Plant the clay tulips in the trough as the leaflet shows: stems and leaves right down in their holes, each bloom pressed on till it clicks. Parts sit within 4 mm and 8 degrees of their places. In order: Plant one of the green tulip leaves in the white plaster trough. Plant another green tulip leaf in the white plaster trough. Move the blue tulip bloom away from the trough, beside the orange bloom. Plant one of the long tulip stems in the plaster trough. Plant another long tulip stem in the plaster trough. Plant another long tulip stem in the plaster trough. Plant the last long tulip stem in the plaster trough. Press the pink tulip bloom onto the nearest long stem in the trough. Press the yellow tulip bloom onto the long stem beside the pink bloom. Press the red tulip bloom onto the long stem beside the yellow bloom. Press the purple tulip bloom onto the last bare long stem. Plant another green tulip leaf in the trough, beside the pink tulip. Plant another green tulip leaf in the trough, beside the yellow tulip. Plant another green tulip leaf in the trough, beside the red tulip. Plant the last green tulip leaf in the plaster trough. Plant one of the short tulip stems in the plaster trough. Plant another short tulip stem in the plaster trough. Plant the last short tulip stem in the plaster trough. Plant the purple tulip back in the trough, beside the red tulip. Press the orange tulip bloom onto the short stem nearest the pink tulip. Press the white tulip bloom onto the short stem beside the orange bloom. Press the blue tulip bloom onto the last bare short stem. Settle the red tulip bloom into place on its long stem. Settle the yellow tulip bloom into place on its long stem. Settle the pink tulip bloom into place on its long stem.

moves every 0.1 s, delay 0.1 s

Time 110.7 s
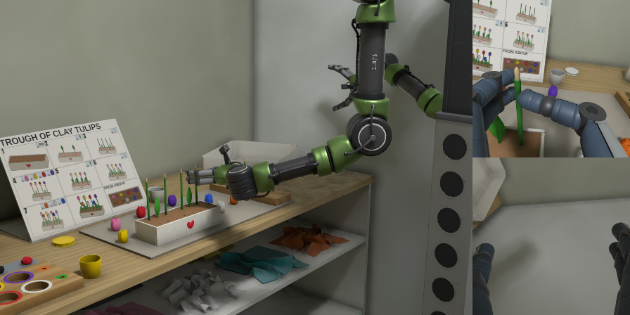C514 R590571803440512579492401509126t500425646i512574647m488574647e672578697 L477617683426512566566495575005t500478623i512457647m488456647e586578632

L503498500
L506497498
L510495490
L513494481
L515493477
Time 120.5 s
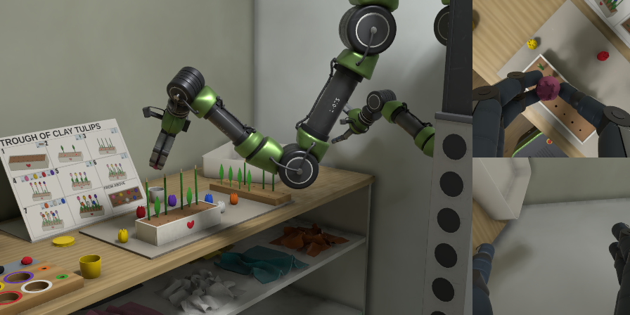C514 R590601803440512579492401509126t500425646i512574647m488574647e672608697 L452600646462592500500500600015t500515644i512482647m488483646e542599631

L500509495
hold
hold
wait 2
L496499499498500499500
L490499499497500498500
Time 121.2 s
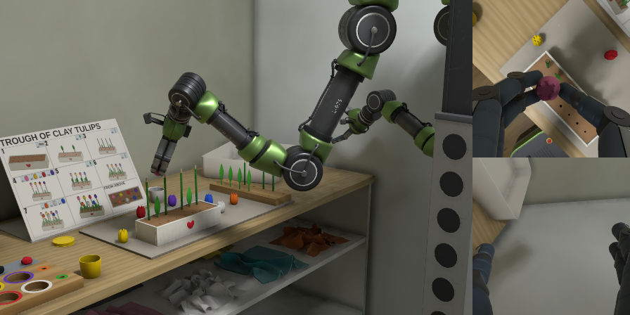C514 R590601803440512579492401509126t500425646i512574647m488574647e672608697 L452603644463593500499500600015t500515644i512483647m488483646e544600630

L484499498497500497500
L482499498497500497500
L485499498497500497500
L489499499
L495500499498500499500
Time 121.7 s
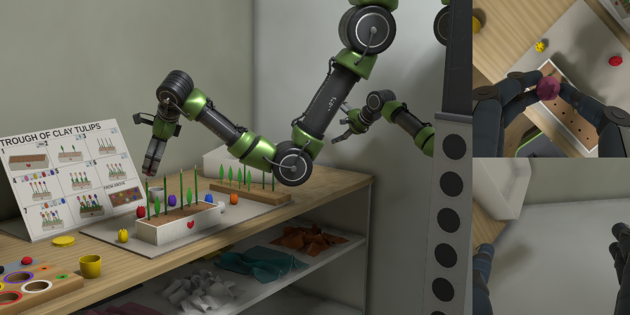C514 R590601803440512579492401509126t500425646i512574647m488574647e672608697 L445603643467594495499505600015t500515644i512483647m488483646e536596631

L499502500
L501503500
L501503500
L501503500t500474487i500528486m500527487
L501503500
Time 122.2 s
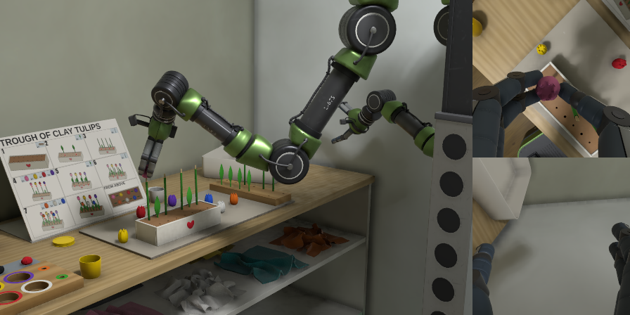C514 R590601803440512579492401509126t500425646i512574647m488574647e672608697 L444604643468595494499506600015t500515644i512483647m488483646e536596631

hold
hold
hold
L503501500
L504504501
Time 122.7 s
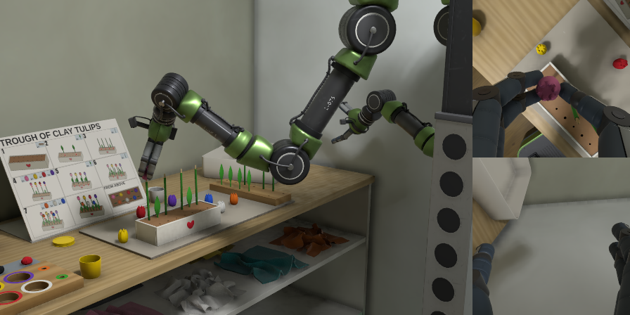C514 R590601803440512579492401509126t500425646i512574647m488574647e672608697 L444605643468595494499506600015t500515644i512483646m488483646e536596631

L504507501
L503510501
L501511500
L501513500
L501514501497500499500
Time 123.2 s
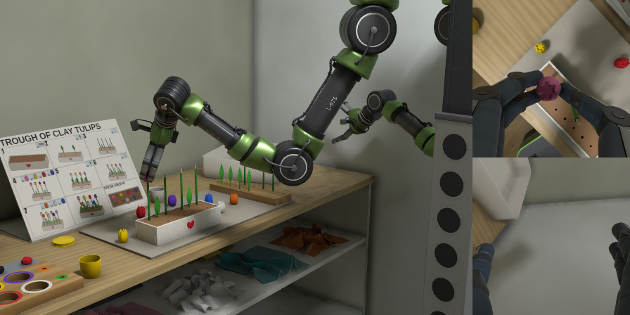C514 R591601803440512579493401509126t500425646i512574647m488574647e672607697 L445608643467594494499506600015t500515644i512483646m488484646e538597631

L500514501495500498500t500471484i500525489m500524489
L499513500498500495500
L498513497503499493500
L499513496508499496500
L501513496508500502500
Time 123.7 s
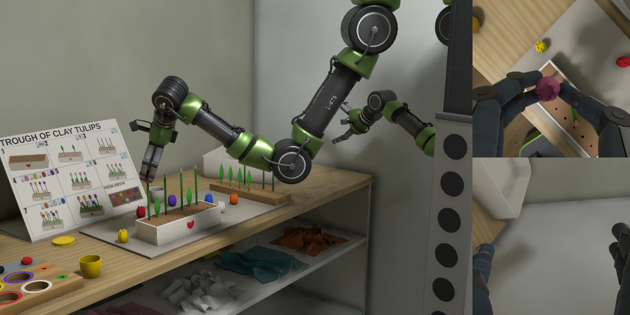C514 R591601803440512579493401509126t500425646i512574647m488574647e672608697 L444608644470595494499506600015t500514643i512482646m488483646e536596631

L504513497504500506500
L504513500498500506500
L502513501495500501500
L499513502496500496500
L498513500499500494500
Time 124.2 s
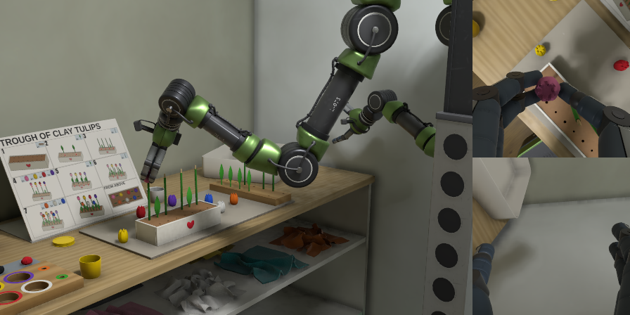C514 R591601803440512579493401509126t500425646i512574647m488574647e672608697 L445608644464593493499507600015t500514643i512482646m488483646e540598631

L498513498502500495500
hold
L501513498
hold
hold
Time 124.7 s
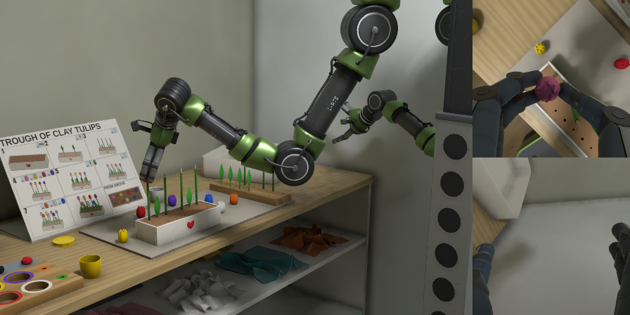C514 R591601803440512579493401509126t500425646i512574647m488574647e672608697 L445608643466594494499506600015t500514643i512482646m488483646e538597631

hold
L501506499
L502499499
L502498499
hold
hold
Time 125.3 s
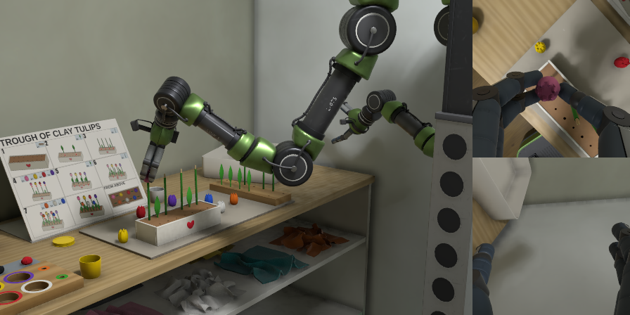C514 R590601803440512579492401509126t500425646i512574647m488574647e672608697 L445608643468594494499506600015t500515643i512482646m488483646e538597631

hold
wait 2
Lt500485493i500513495m500513495
Lt500501500i500501500m500501500
Lt500501500i500499500m500499500
Lt500502500i500497500m500497500
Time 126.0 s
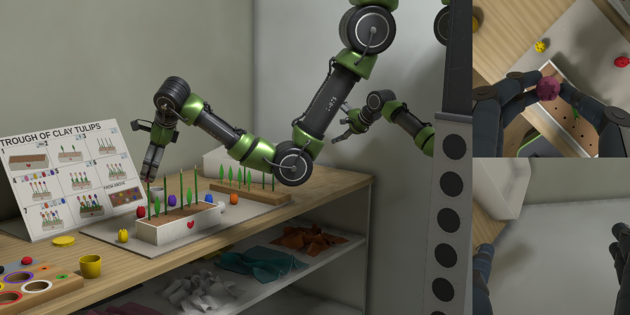C514 R590601803440512579492401509126t500425646i512574647m488574647e672608697 L445607643468594494499506600016t500516644i512482646m488482646e538597631

Lt500502500i500496500m500496500
Lt500508500i500492500m500492500
Lt500513501i500489500m500489500
Lt500511501i500493500m500492500
hold
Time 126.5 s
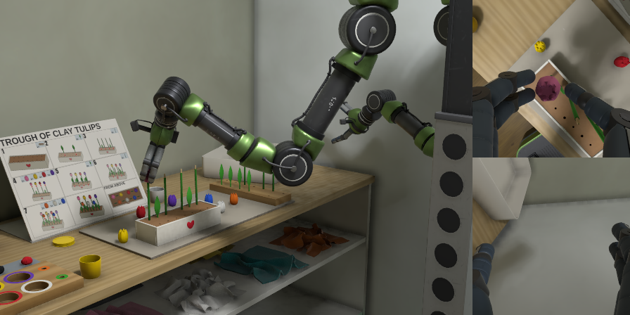C514 R590601803440512579492401509126t500425646i512574647m488574647e672608697 L445608643468595494499506600039t500528645i512471646m488472646e538597631

hold
L502493500
L504483500
L504475499500499500500
L501473498501496499500
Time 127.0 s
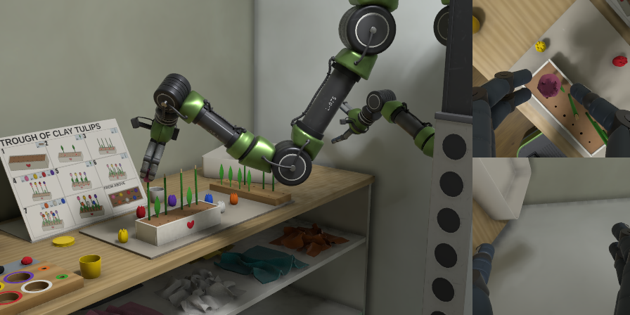C514 R590601803440512579492401509126t500425646i512574647m488574647e672608697 L446603643468595494499506600043t500530645i512471646m488470646e537596631

L494485495502492496500
L486504493503488494500
L481523491504484492500
L481534491505482491500
L482538491505481491500
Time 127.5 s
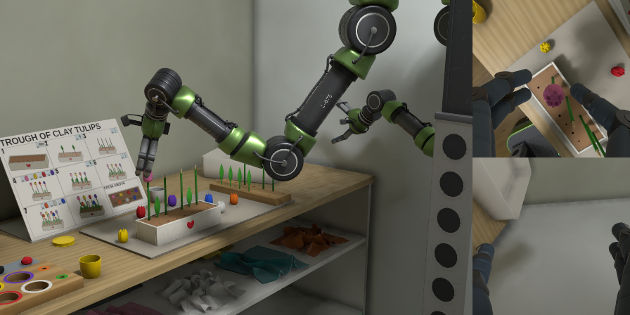C514 R590601803440512579492401509126t500425646i512574647m488574647e672608697 L441605641477597494483502599043t500530645i512471646m488470646e532593630

L483539491505480491500
L482539491505480491500
L482539491505480491500
L482539492505481492500
L483539492505482492500
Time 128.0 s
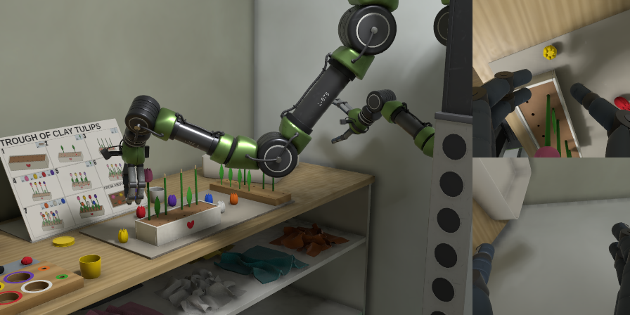C514 R590601803440512579492401509126t500425646i512574647m488574647e672608697 L432624637495600497453500588043t500530645i512471646m488470646e527590628

L486534493504484493500
L489526494503487495500
L493516496502491497500
hold
L500502499
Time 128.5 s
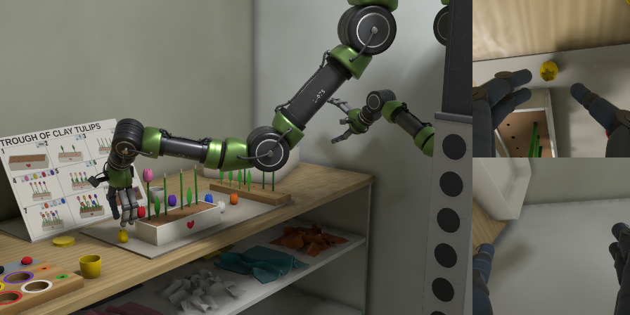C514 R590601803440512579492401509126t500425646i512574647m488574647e672608697 L427635635503600502438500578043t500530645i512471646m488470646e522586627

hold
hold
hold
L501506500
L501514499
L501519499
